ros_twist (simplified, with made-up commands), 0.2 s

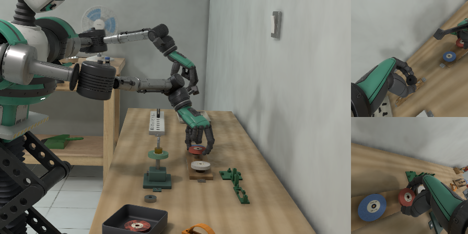R 599 74 847, 0 0 -100, 86 -50 0, 50, tips 15 11 124, 24 77 126, 6 77 126, -9 40 61, -21 40 55. L 509 340 997, 0 0 -100, -100 1 0, 26, tips 15 -24 124, 24 -64 125, 6 -65 126, -10 -43 56, -22 -42 51. Base. Camera 732 -1433 1282, -14 97 -22, 99 15 4

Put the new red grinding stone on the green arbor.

right_twist: {linear: {x: -0.020, y: -0.042, z: 0.144}, angular: {x: 0.01, y: 0.00, z: 0.14}}
right_gripper: {position: 0.036}
right_thumb: {thumb_x: 0.000, thumb_y: 0.000, thumb_z: 0.000}
right_index: {index_x: 0.000, index_y: 0.000, index_z: 0.000}
right_middle: {middle_x: 0.000, middle_y: 0.000, middle_z: 0.000}
right_ring: {ring_x: -0.005, ring_y: 0.000, ring_z: -0.012}
right_little: {little_x: -0.002, little_y: -0.004, little_z: -0.005}
left_twist: {linear: {x: 0.000, y: 0.000, z: 0.000}, angular: {x: 0.00, y: 0.00, z: 0.00}}
left_gripper: {position: 0.011}
left_thumb: {thumb_x: 0.000, thumb_y: 0.000, thumb_z: 0.000}
left_index: {index_x: 0.000, index_y: 0.000, index_z: 0.000}
left_middle: {middle_x: 0.000, middle_y: 0.000, middle_z: 0.000}
left_ring: {ring_x: 0.000, ring_y: 0.000, ring_z: 0.000}
left_little: {little_x: 0.000, little_y: 0.000, little_z: 0.000}
cmd_vel: {linear: {x: 0.000, y: 0.000}, angular: {z: 0.00}}
